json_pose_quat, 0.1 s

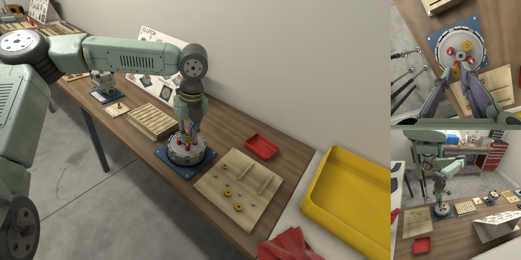R 675 90 123, 0 0 -100, 97 -23 0, 20. Base. Camera 378 -246 547, 52 54 -66, 76 -64 8
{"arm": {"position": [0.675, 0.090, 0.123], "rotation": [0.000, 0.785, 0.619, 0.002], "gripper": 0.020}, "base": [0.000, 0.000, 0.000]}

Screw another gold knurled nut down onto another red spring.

{"arm": {"position": [0.675, 0.090, 0.121], "gripper": 0.013}}
